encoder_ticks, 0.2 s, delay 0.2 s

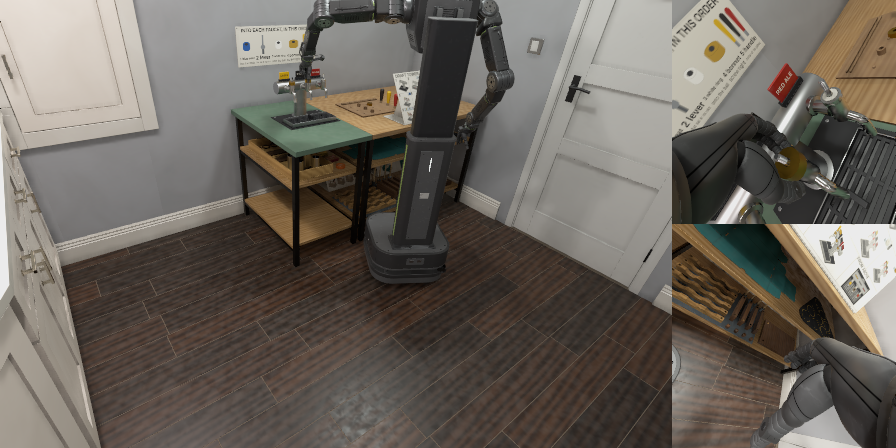R joints -40 13 0 83 1 -12 -2, 163 -298 723, -7 -19 -98, 99 13 -10, 81, tips 13 -10 103, 18 89 104, 3 90 105, -11 90 102, -24 88 86. L joints 61 85 -100 79 100 -15 -6, 436 570 994, -1 0 -100, -100 -10 1, 39, tips 12 -13 105, 20 -65 105, 5 -65 106, -8 -34 55, -18 -33 50. Torso joints 925. Base. Camera -1842 671 1515, 83 -11 -55, -10 -99 5
1595,2191,2051,2998,2063,1917,2025,81,13,-10,103,18,89,104,3,90,105,-11,90,102,-24,88,86,2740,3012,909,2947,3184,1878,1984,39,12,-13,105,20,-65,105,5,-65,106,-8,-34,55,-18,-33,50,925,0,0,2048

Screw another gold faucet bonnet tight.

1595,2192,2050,2998,2063,1917,2025,81,13,-10,103,18,89,104,3,90,105,-11,90,102,-24,88,86,2729,3009,936,3045,2523,1711,2885,38,12,-14,105,20,-65,105,5,-65,105,-8,-34,56,-17,-33,50,925,0,0,2048
